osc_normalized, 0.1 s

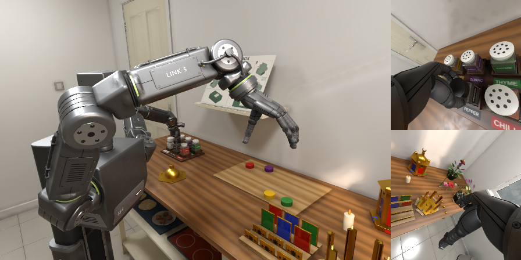R 568 -108 1299, 0 0 -100, 100 0 0, 81, tips 13 -10 103, 18 89 104, 3 90 105, -11 90 102, -24 88 86. L -5 805 954, 0 0 -100, 16 -99 0, 41, tips 13 -12 104, 21 -65 105, 5 -65 105, -9 -36 47, -18 -35 43. Base. Camera 570 -663 1491, -28 92 -29, 96 28 -5

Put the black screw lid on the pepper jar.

[0.000, 0.000, 0.000, 0.000, 0.000, 0.000, -1.00, 0.000, 0.000, 0.000, 0.000, 0.000, 0.000, 0.000, 0.000, 0.000, 0.000, 0.000, 0.000, 0.000, 0.000, 0.000, -0.002, 0.000, 0.003, 0.001, 0.000, -0.048, 0.35, 0.000, 0.000, 0.000, 0.000, 0.000, 0.000, 0.000, 0.000, 0.000, 0.000, 0.000, 0.000, 0.000, 0.000, 0.000, 0.000, 0.000, 0.000]
